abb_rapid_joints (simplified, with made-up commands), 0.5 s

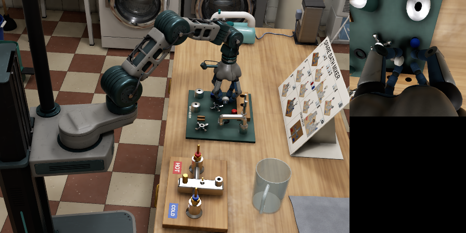R joints -22 -4 42 78 7 63 -18, 635 242 30, -1 -7 -100, 79 61 -5, 36, tips 0 -31 158, 24 0 157, 0 24 158, -33 0 158. Torso joints 579. Base. Camera 187 -1316 1221, 12 77 -63, 99 -13 3
MoveAbsJ [-22.3,-3.9,42.1,77.6,7.5,62.6,-17.9], v10, fine, tool0;
g_MoveTo 36.4;
Set_thumb [0.0,-31.5,157.8];
Set_index [23.9,0.0,157.4];
Set_middle [0.0,23.9,157.7];
Set_ring [-33.2,0.0,157.8];
Set_torso [578.9];
Set_base [0.0,0.0,0.0];

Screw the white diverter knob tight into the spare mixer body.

g_MoveTo 27.5;
Set_thumb [0.0,-30.9,157.7];
Set_index [14.6,0.0,157.4];
Set_middle [0.0,14.2,157.7];
Set_ring [-33.1,0.0,157.6];
